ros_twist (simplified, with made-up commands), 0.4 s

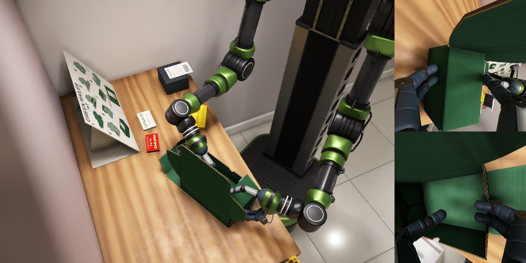R 559 -74 72, 23 39 -89, -2 -92 -40, 46, tips 0 -32 130, 12 31 130, -12 31 131. L 578 109 98, 31 -75 -58, -2 -61 79, 82, tips 0 49 146, 12 -50 147, -12 -50 147. Base. Camera 1060 364 1158, -46 -41 -79, -66 75 -1

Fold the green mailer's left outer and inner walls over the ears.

right_twist: {linear: {x: 0.000, y: 0.000, z: 0.000}, angular: {x: 0.00, y: 0.00, z: 0.00}}
right_gripper: {position: 0.051}
right_thumb: {thumb_x: 0.000, thumb_y: 0.000, thumb_z: 0.000}
right_index: {index_x: 0.000, index_y: -0.003, index_z: 0.003}
right_middle: {middle_x: 0.000, middle_y: 0.000, middle_z: 0.000}
left_twist: {linear: {x: -0.002, y: -0.013, z: -0.020}, angular: {x: 0.48, y: -0.05, z: 0.04}}
left_gripper: {position: 0.070}
left_thumb: {thumb_x: 0.000, thumb_y: -0.015, thumb_z: 0.001}
left_index: {index_x: 0.000, index_y: 0.014, index_z: 0.001}
left_middle: {middle_x: 0.000, middle_y: 0.015, middle_z: 0.000}
cmd_vel: {linear: {x: 0.000, y: 0.000}, angular: {z: 0.000}}
